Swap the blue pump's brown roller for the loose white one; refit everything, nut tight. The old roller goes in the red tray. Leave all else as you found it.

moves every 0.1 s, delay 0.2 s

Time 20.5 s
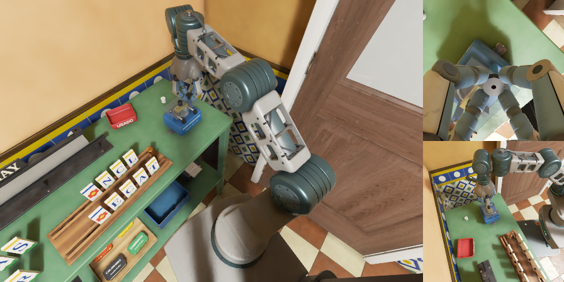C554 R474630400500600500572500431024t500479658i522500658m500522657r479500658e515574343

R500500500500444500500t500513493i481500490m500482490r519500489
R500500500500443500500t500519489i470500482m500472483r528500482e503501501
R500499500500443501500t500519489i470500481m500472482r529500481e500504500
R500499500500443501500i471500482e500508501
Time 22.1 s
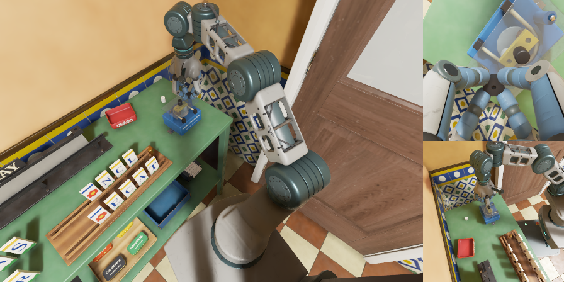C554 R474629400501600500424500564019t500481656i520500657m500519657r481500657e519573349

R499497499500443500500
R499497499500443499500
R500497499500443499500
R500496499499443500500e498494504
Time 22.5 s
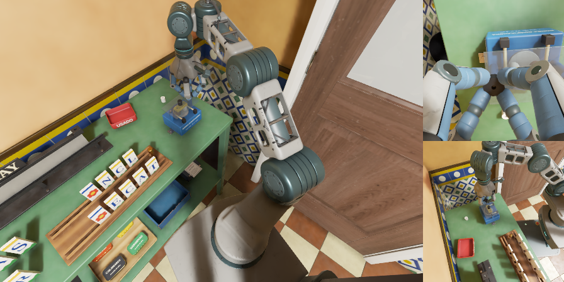C554 R474629400499600500400499497019t500481656i520500657m500519657r481500657e519573353

R500496499499443500500e499495501
R500496499500443500500e499497500
R500496499501443500500e501498497
R500496499500443500500e500496498
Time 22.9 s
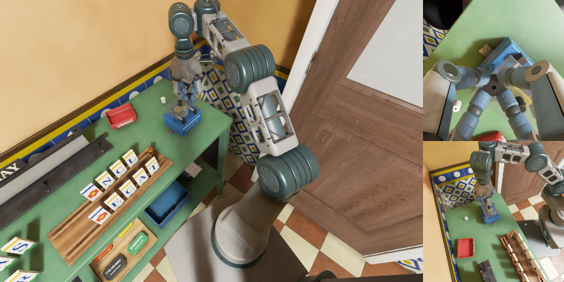C554 R473629400500600499443499418019t500481656i520500657m500519657r481500657e517573356

R500496499500451500500e500497498
R500496500500463500500e501498497
R500496500501478501500e501498499
R500496500501490501500
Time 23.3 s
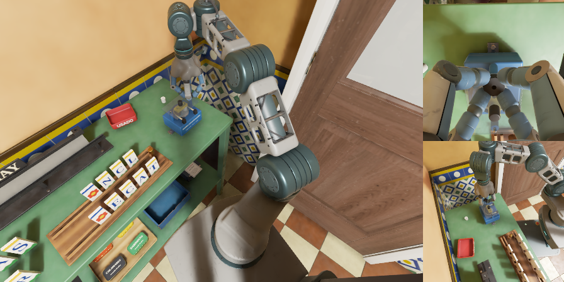C554 R474629400500600499514499401020t500481656i520500657m500519657r481500657e517573356

R500496500500498500500
hold
hold
R501496500501501500500t500511495i480500490m500481490r519500490
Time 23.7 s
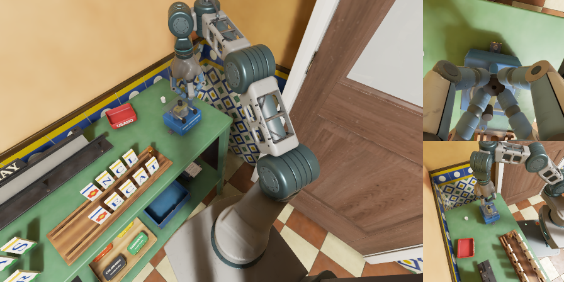C554 R473629400500600499528499404020t500481656i520500657m500520657r481500657e517573356

R500496500501504500500t500503499i495500498m500495498r505500498
R500496500500514500500t500498500i502500500m500502500r498500500
R500497500500525500500t500497500i503500500m500503500r497500500
R501498499500539500500t500495499i505500499m500505499r494500499
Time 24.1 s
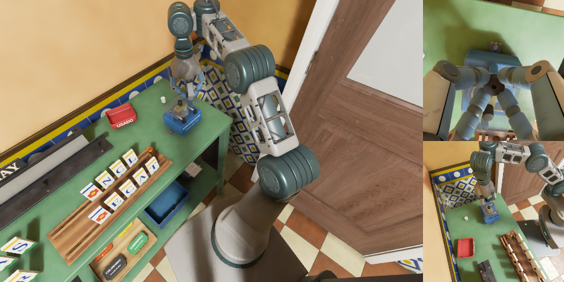C554 R473629400500600500526500404021t500480657i521500658m500520657r481500658e517573356

R501500499500551500500t500494500i505500499m500505499r493500499
R500502500500556500500m500504500r495500500
R500502500500557500500t500498501i502500500
R500501500500557500500
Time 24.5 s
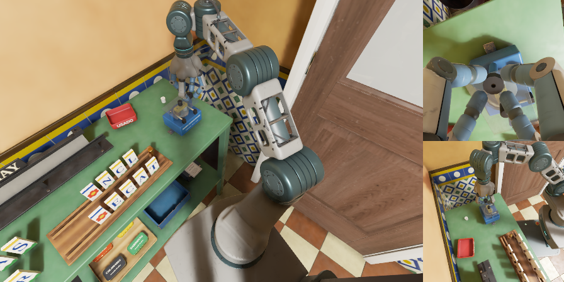C554 R474628400500600500464500407033t500474657i526500657m500526657r474500657e519572353

R500500500500557500500
R500501500500557499500
R500501499500556499500
R500501499501556500500
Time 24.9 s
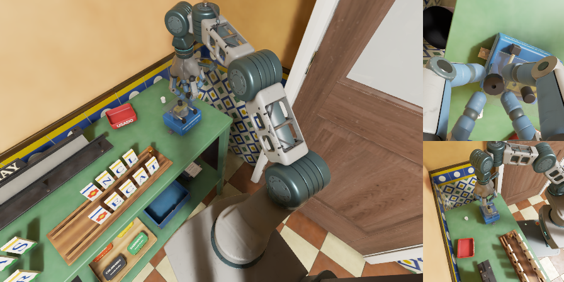C554 R473629400500600500407499464035t500473657i527500657m500527657r473500658e519572349

R500500500501556500500
R500500500500557500500
R499500500500557500500
R500499500500556500500
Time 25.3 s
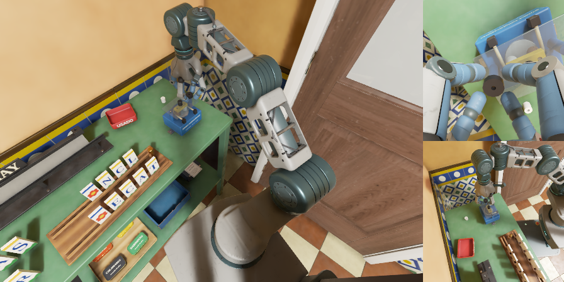C554 R474629400500600500410500544035t500473657i527500657m500527657r473500658e519573345

R500499500500556500500
R500499501500557500500
R500500500500557500500
R500501500500557500500
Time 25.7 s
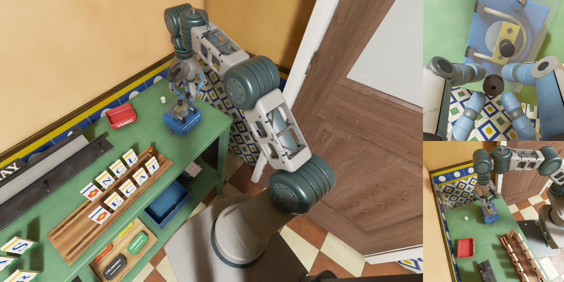C554 R474629400500600500472500596035t500473657i527500657m500527657r473500658e517572343

R500501500500556500500e506491500
R500500500500556499500
R501499499500560500500
R499500499500559500500
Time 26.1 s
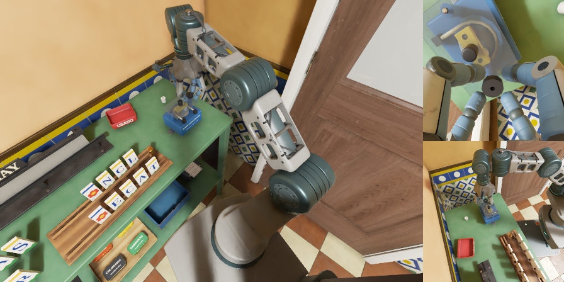C554 R474629400500600500549500587035t500473657i527500657m500527657r473500658e516573343

R499500500500557500500
R500500500500556500500e505498499
R500500500501556499500
R502499499500559500500
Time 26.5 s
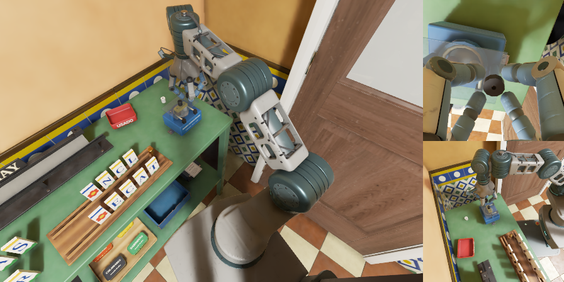C554 R473629400500600499598500519035t500473657i527500657m500527657r473500658e514574342

R500499500500556500500e507498501
R500501500500541500500
R502500500500530500500
R500500500500521500500t500505500i496500500m500495500r505500500e503500502
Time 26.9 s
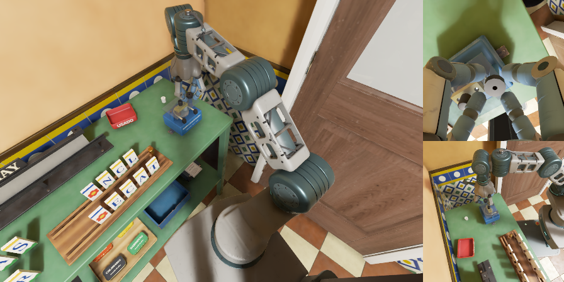C554 R474629400500600500584500446035t500473657i527500657m500527657r473500658e515573342

R499500500500512500500
R501499500500503500500t500505500i496500500r505500500
R499499499500490500500t500505500i496500500m500495500r505500500e497506499
R499500500500476500500t500500499i496500500m500495500r506500500
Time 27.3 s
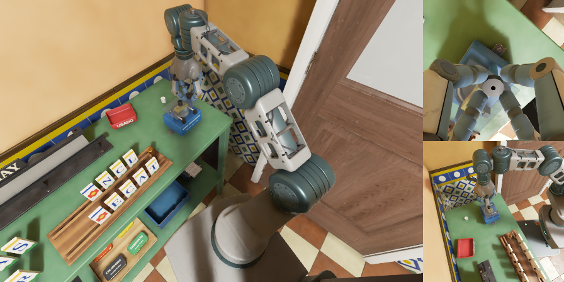C554 R474630400500600500566500425027t500477658i524500657m500524657r476500658e517572343

R500500500500461500500t500499500i496500500m500500501r506500500e501502499
R501499500500449500500t500501500i499500500m500499500r501500500e501502499
R500499500500444500500t500509497i489500495m500488494r512500494
R500500501500443500500t500517492i478500488m500477487r522500487
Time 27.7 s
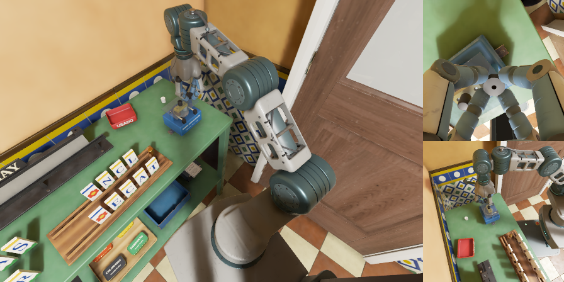C554 R473629400500600500591500459025t500478657i522500658m500522658r480500659e517573343

R500500501500443500500t500520489i470500482m500470482r530500481
R500499500500443501500i472500483
R500499500500443501500m500472483e493494494
R499498500500443501500r528500482
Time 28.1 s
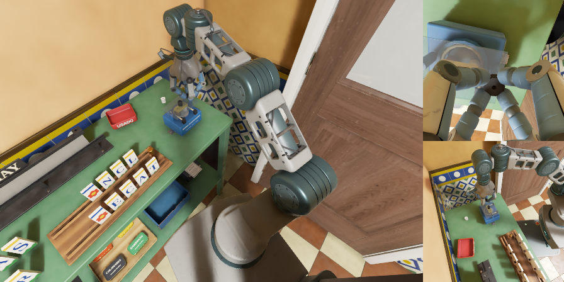C554 R474630400501600500592500539020t500481657i520500657m500520657r481500657e518575344

R500498500500438500500e497505497
R500498500500439500500
R499498500500443500500
R499498500500443500500
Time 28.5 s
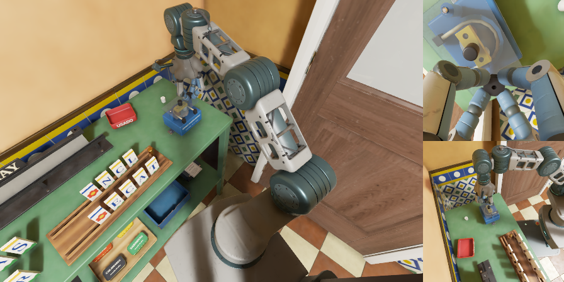C554 R474629400500600500532500595019t500481657i520500657m500520657r482500657e517573343

R499498500500443501500
R499498500500443501500
R499497500500443500500
R499497500500443500500
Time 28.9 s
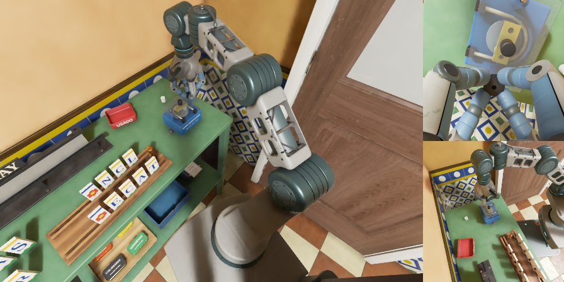C554 R474628400500600500452500588019t500481657i520500657m500519657r482500657e519573346

R499497500499443500500
R499497499499443500500
R499497499500443500500
R500497499500443500500
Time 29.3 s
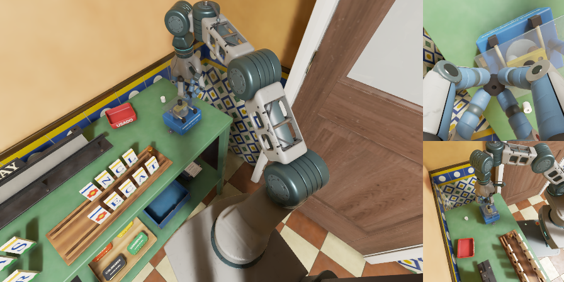C554 R474628400500600500403500523019t500481657i520500657m500519657r482500657e519572350

R500497499500443500500
R500497499500443500500
R500496499500443500500e497496506
R500496499499444500500e499494501
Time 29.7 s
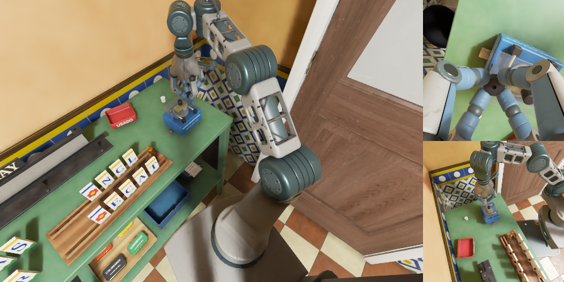C554 R474628400500600500418500443019t500481657i520500657m500520657r482500657e518572354

R500496499500444500500e500495499
R500496499500445500500e499497500
R500496499500454500500e499497500
R500496499500466500500e501498497
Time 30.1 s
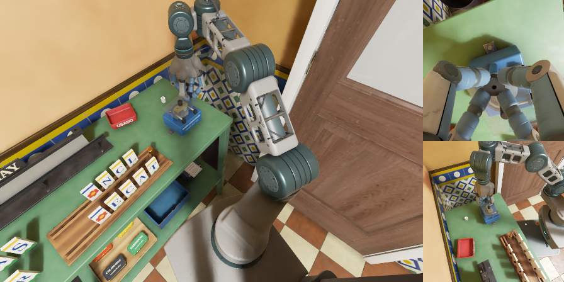C554 R474629400500600500485500401020t500481657i520500657m500520657r482500657e517572356

R501496499501482500500
R501496500501494500500
R501496500500499500500
hold
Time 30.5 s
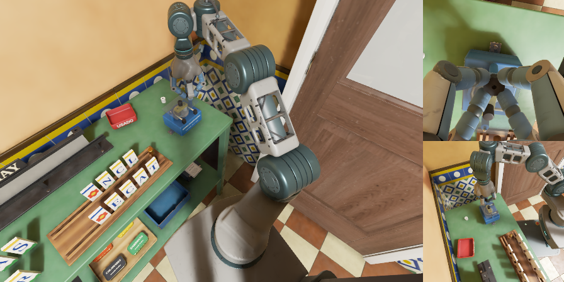C554 R473629400500600500526500403020t500481657i520500657m500520657r482500657e517573356

hold
R500496500500501500500t500510496i486500493m500485493r515500493
R500496500500504500500t500501500i501500500m500501500r501500500
R501497500501513500500t500498500i502500500m500502500r498500500
R501498499501525500500t500496499i504500499m500504499r496500499
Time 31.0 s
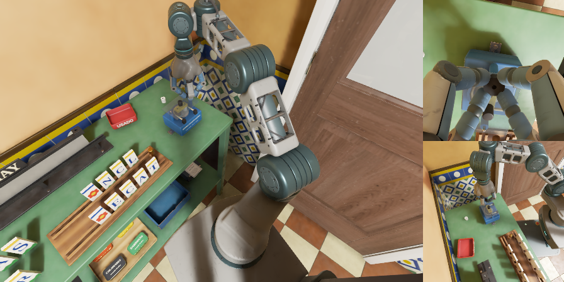C554 R473629400500600499526499404020t500481657i520500657m500520657r481500657e517573356

R501499499500539500500t500494499i505500499m500504499r493500499
R500501500499550500500t500493500i504500500m500504500r493500499
R500501500500556500500t500496501r495500500
R500501499500557500500i501500501r498500500
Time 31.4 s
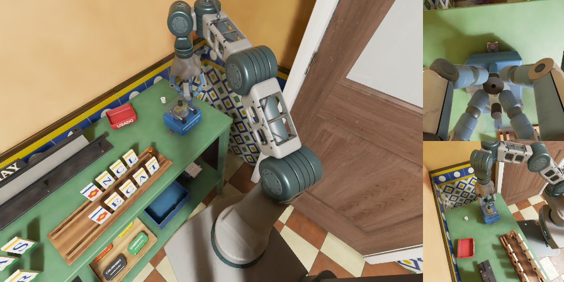C554 R474628400500600500492500400028t500477656i524500657m500524657r477500657e518572354

R500501499500557500500
R499501500500556500500r501500500
R500501500500556499500
R500500500500556499500
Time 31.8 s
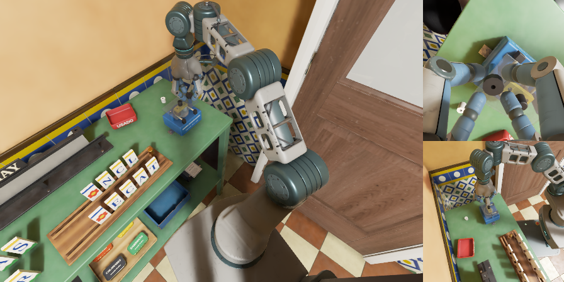C554 R474629400500600500422500438035t500473657i527500657m500526657r472500657e519572350

R500500500501556500500
R500500500501557500500
R500500500500557500500
R499500500500556500500e497498496
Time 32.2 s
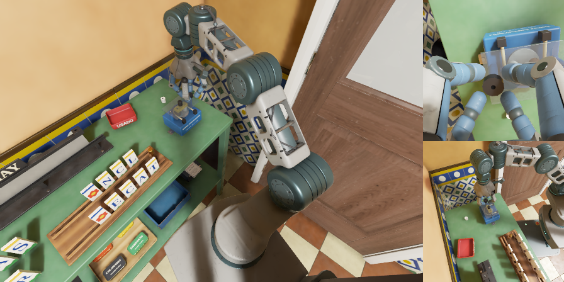C554 R474629400500600500401500515035t500473657i527500657m500526657r473500657e519573346

R500500500500556500500e498503498
R501499500500557500500e499505500
R500499500500557500500e500501501
R499500500500556500500
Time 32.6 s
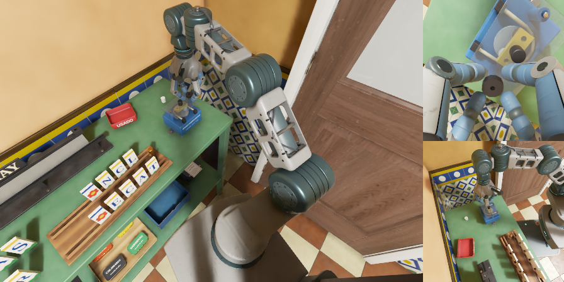C554 R474629400500600500444500583035t500473657i527500657m500526657r473500657e518572344

R500500500500556500500e499498498
R500500500500557500500
R500500500500557500500
R500500500500556500500e499499498
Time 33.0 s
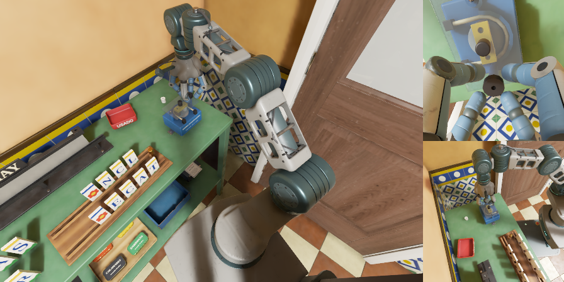C554 R473629400500600500523500597035t500473657i527500657m500526657r473500657e518572343

R500501500500556500500e504494501
R501500500500557500500e505495502
R499500499500557500500e503496501
R500499500500557500500
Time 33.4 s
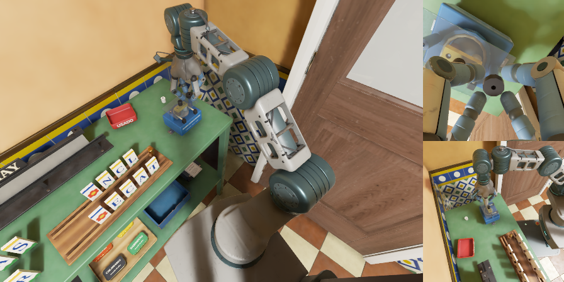C554 R474629400500600500587500549035t500473657i527500657m500526657r473500657e517572343

R500499501501557500500
R500500500500555500500
R500500499500545500500
R500501499500533500500t500505500i495500500m500495500r504500500e488501499
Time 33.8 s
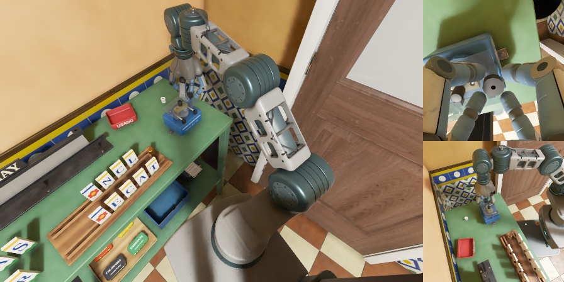C554 R474629400500600500595500468035t500473657i527500657m500526657r473500657e517572343

R500501500500518500500
Rt500505500i495500500m500495500r505500500
R501500500500490499500t500505500i495500500m500495500r505500500
R500500500500476499500t500505500i495500500m500500499r505500500
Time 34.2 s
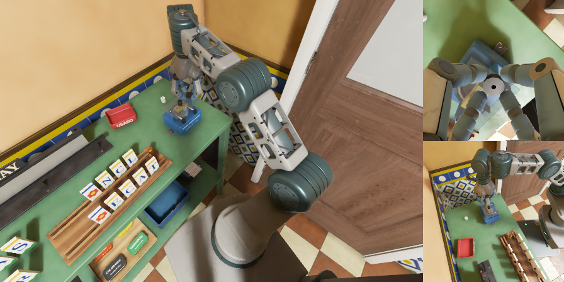C554 R474629400499600500567500426028t500476657i524500658m500524658r475500657e513574342

R499500500500460500500t500501499i499500499m500498499r501500499
R500500500500449500500t500507496i488500494m500487494r511500495
R500499499500444500500t500514492i477500487m500475487r521500488
R500499500500443501500t500519489i471500482m500470482r528500483
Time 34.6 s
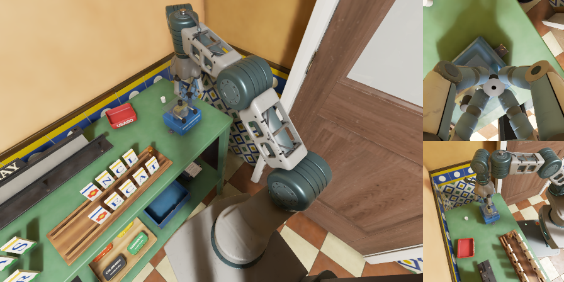C554 R474629400500600500587500450024t500479658i521500658m500523658r479500658e514572342

R500498500500443501500t500518490e503506501
R500498500500443501500t500517491m500472483
R500498500500443500500
R500497500500443500500e500507501
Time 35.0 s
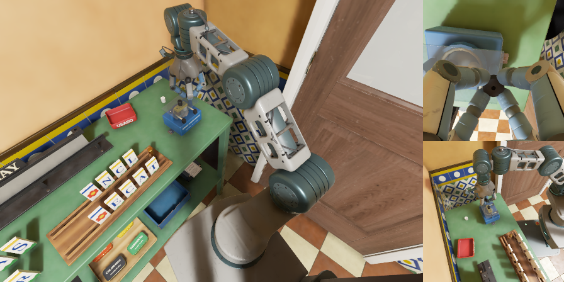C554 R473629400500600500595500530020t500481656i519500657m500520657r481500656e516572343

R500497500500443500500
R500497500500443500500
R500497500500443500500
R500497500500443501500
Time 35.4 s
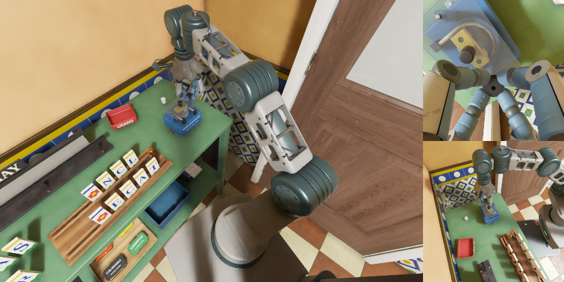C554 R474630400500600500542500591020t500481656i519500657m500520657r480500656e518575343

R500497500500443501500
R500497500500443500500
R500497500500444500500
R500497500499444500500
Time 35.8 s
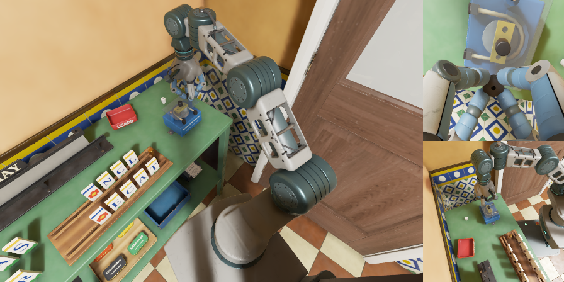C554 R474630400500600500460500592020t500481656i519500657m500519657r481500656e519574346

R500496500499443500500
R500496500500443500500
R500496500500443500500
R500496500500443500500
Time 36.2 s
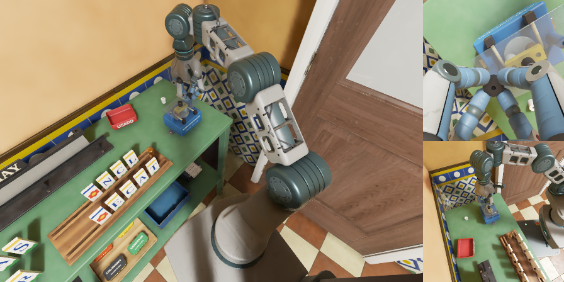C554 R474630400500600500406500533020t500481656i519500657m500520657r481500656e519574350

R499496500500443500500
R500496500500443500500
R500496500500443500500e497494504
R500496500500443500500e499494500
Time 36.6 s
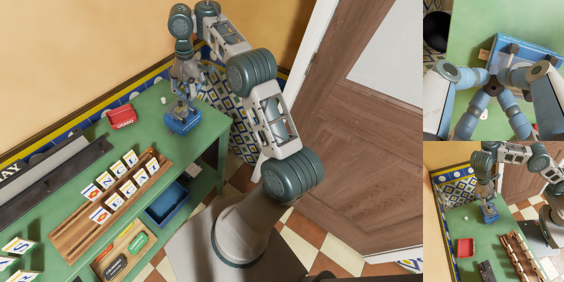C554 R474630400500600500412500452020t500481656i519500657m500520657r481500656e518574355

R500495500500444500500e500496498
R499495500500445500500e499496499
R500495499500455500500e500497498
R500495499501467500500e500497498
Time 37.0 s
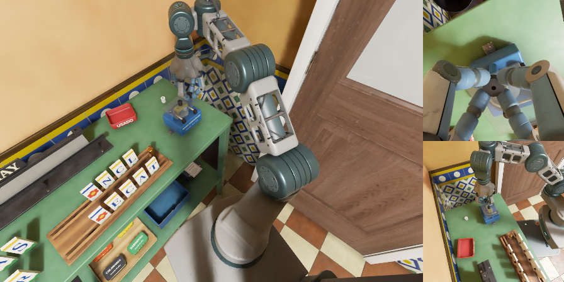C554 R474629400500600500476500403020t500481656i519500657m500520657r481500656e517573356

R500495499501482500500e500498498
hold
R500495500500499500500
hold
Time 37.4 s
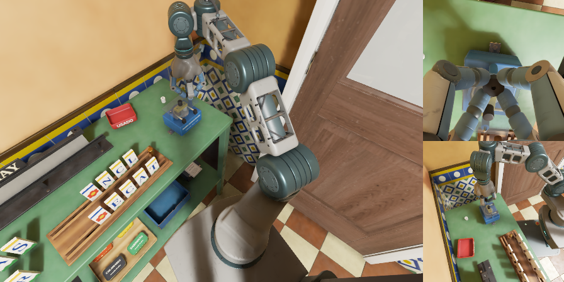C554 R474629400500600500526500403020t500481656i519500657m500520657r480500656e517572356

hold
hold
R500496499501502500500t500508496i485500493m500485493r514500493
R500496499501504500500t500501500i501500500m500501500r501500500
R500496500500513500500t500498500i502500500m500502500r498500500
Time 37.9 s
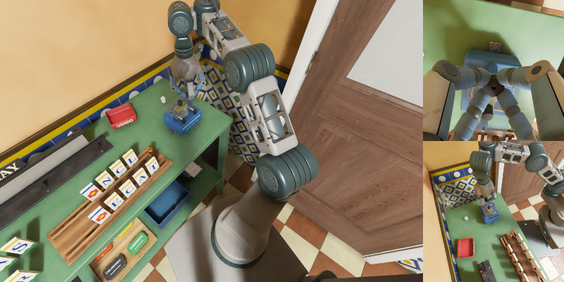C554 R474629400500600499527499404020t500481656i519500657m500520657r480500656e517572356

R500497500500525500500t500496500i504500500m500504500r496500500
R500499499500539500500i503500499
R500501499500550500500
R500501500500556500500
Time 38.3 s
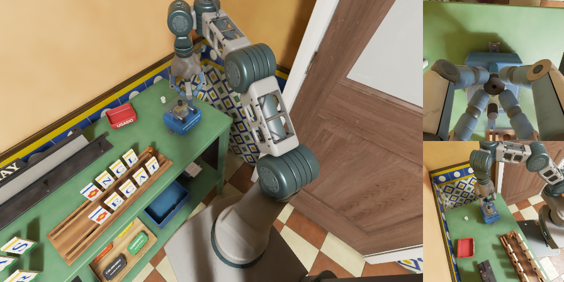C554 R474628400500600500508500400026t500478657i523500657m500523658r478500657e518572355

R500501500500557500500t500499500i502500500m500502500r498500500
R500501499500557500500t500498500
R500501499500556500500t500498501i502500501m500502500r498500501
R500501500500556500500t500498501
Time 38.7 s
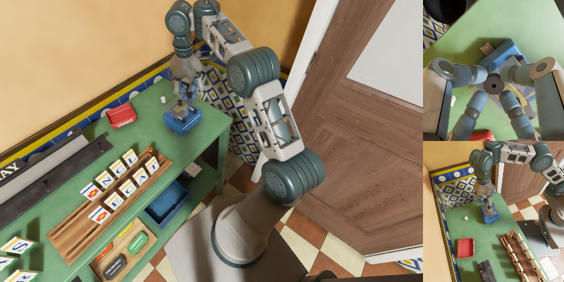C554 R473628400500600500445500417029t500476657i525500657m500524657r476500657e519572351

R500501500500557500500m500501500
R500500500500557499500r499500500
R500500500500556499500
R500500500501556500500
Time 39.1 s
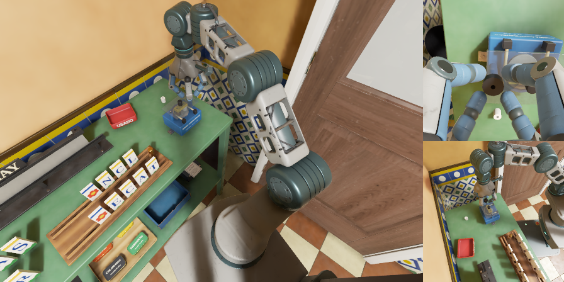C554 R474629400500600499400500495034t500474657i527500657m500526657r474500658e519572347

R500500500501557500500
R500499500500557500500e499501499
R499499500500556500500e500502502
R501500501500556500500
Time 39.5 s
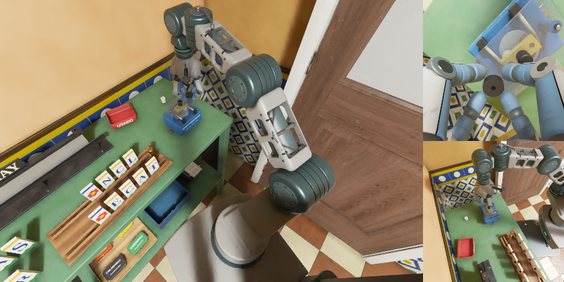C554 R474629400500600500429500570034t500474658i527500658m500527657r473500658e518572344

R501500500500557500500e499498499
R499500500500557500500
R500500500500557500500
R500499499500556500500e499499499
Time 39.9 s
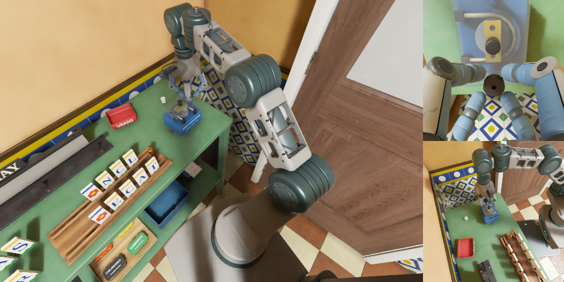C554 R474629400500600500503500600034t500474658i527500658m500527657r473500658e518572344

R500500499500556500500
R500500501500557500500e501497500
R500500500500557500500
R500500500500557500500e504495503
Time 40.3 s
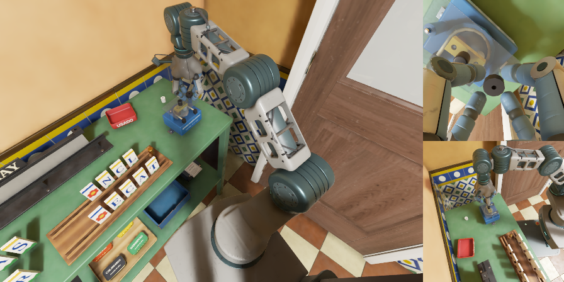C554 R473629400500600500576500565034t500474658i527500658m500527657r473500658e517572343

R500501499500557500500
R500499500500557500500e498501498
R499500500500555500500
R500500500500546500500e490504498
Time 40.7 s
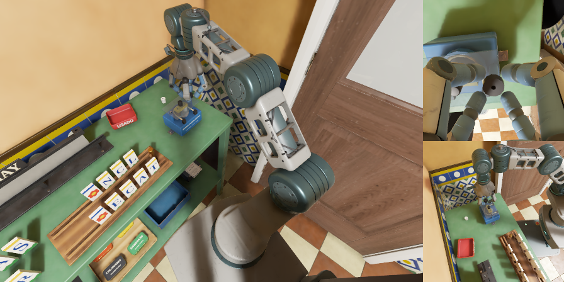C554 R474630400500600500599500488034t500474658i527500658m500527657r473500658e517571343

R500500500500533500500t500505500i495500500m500495500r505500500
R500500499501518500500
Rt500505500i495500500r505500500
R500500500500490499500t500505500i495500500m500495500r505500500
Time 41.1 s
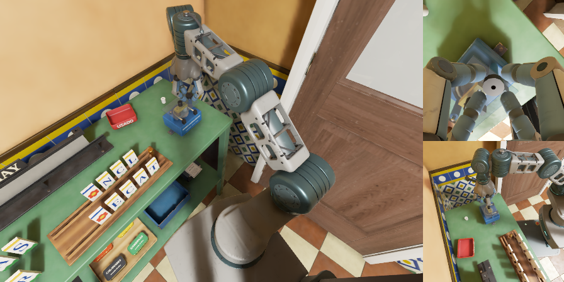C554 R474630400499600499571500429033t500474658i526500658m500526657r474500658e514574343

R500500500500476499500t500501500i499500500m500495500r505500500
R500500500500460500500t500502499i497500499m500498499r502500499
R500499500500449500500t500508496i486500494m500487494r512500494
R500500500500444500500t500516492i475500487m500477487r522500487e503502500
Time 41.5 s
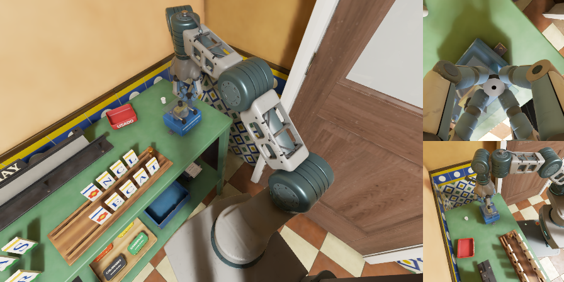C554 R474630400500600500577500436025t500479658i523500658m500522658r478500658e514573342

R500499500500443501500t500521488i469500481m500471482r529500482
R500498500500442501500t500519489i471500482m500471482e502505502
R500498500500442500500t500518490
R500498500500443500500m500472483e499500500
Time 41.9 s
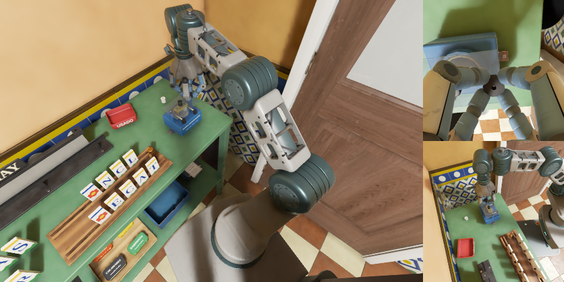C554 R474629400500600500600500509021t500480657i520500657m500520657r480500657e516573342

R500497500500443500500e499507501
R500497500500443500500
R500497500500443500500
R500497500500443500500
